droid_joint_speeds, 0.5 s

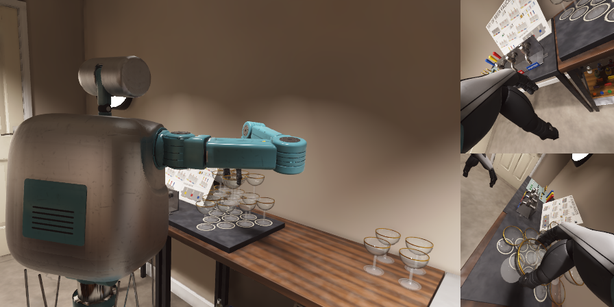R joints 98 88 -83 122 101 -61 -10, 411 -322 256, 0 0 -100, 72 69 0, 75, tips 15 4 126, 22 94 127, 4 94 125. L joints 39 35 -68 142 8 -107 74, 347 115 91, 0 0 -100, -100 0 0, 88, tips 15 5 124, 21 -98 125, 4 -98 125. Torso joints 313. Base. Camera -773 -573 555, 96 22 -16, 23 -97 4

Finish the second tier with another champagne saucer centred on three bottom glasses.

[0.15, -0.67, -0.22, -0.37, 0.00, 0.08, -0.05, 0.37, 0.000, 0.000, 0.000, 0.000, 0.000, 0.000, 0.000, 0.000, 0.000, 0.00, 0.00, 0.00, 0.00, 0.00, 0.00, 0.00, 0.08, 0.000, 0.000, 0.000, 0.000, 0.000, 0.000, 0.000, 0.000, 0.000, 0.000, 0.000, 0.000, 0.000]
